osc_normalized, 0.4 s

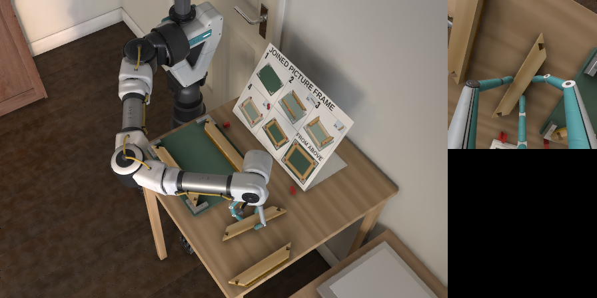R 609 -183 871, 0 0 -100, -98 18 0, 48, tips 0 -30 199, 27 16 200, -27 15 199. Base. Camera 1176 -745 2322, -46 37 -81, 61 79 1

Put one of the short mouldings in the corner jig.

[-0.001, -0.001, -0.004, 0.000, 0.000, 0.000, 0.79, 0.000, 0.058, -0.022, -0.079, -0.050, -0.030, 0.077, -0.045, -0.030, 0.000, 0.000, 0.000]
